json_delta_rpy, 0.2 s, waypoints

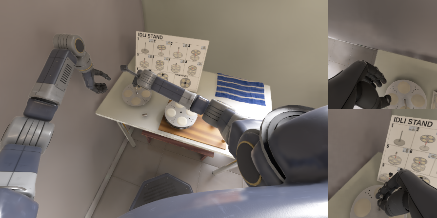R 657 -41 126, 26 46 -85, 87 -50 0, 0, tips 11 39 124, 21 50 126, 3 54 125, -13 47 122, -28 49 109. L 641 92 203, 20 -62 -76, 15 -74 65, 26, tips 15 -26 125, 21 -68 125, 4 -67 125, -13 -68 121, -28 -70 109. Base. Camera 103 -23 709, 50 -17 -85, -32 -95 0

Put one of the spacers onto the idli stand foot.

{"right": {"position": {"x": 1.2, "y": -1.3, "z": -5.6}, "rotation": {"roll": -0.1, "pitch": -0.3, "yaw": 0.0}, "thumb": {"thumb_x": 6.5, "thumb_y": 15.5, "thumb_z": -5.5}, "index": {"index_x": -1.5, "index_y": -9.0, "index_z": -3.5}, "middle": {"middle_x": 0.5, "middle_y": -5.0, "middle_z": -2.5}, "ring": {"ring_x": 0.0, "ring_y": -0.1, "ring_z": 0.0}, "little": {"little_x": 0.1, "little_y": 0.0, "little_z": 0.0}}, "left": {"position": {"x": 5.8, "y": -1.6, "z": 1.7}, "rotation": {"roll": 0.7, "pitch": -0.3, "yaw": -0.6}, "thumb": {"thumb_x": 0.0, "thumb_y": -0.1, "thumb_z": 0.0}, "index": {"index_x": 0.0, "index_y": -0.1, "index_z": 0.0}, "middle": {"middle_x": 0.0, "middle_y": 0.1, "middle_z": 0.0}, "ring": {"ring_x": 0.1, "ring_y": 0.5, "ring_z": 0.5}, "little": {"little_x": 0.1, "little_y": 0.4, "little_z": 0.1}}, "base": {"forward": 0.0, "left": 0.1, "turn_left": 0.0}}
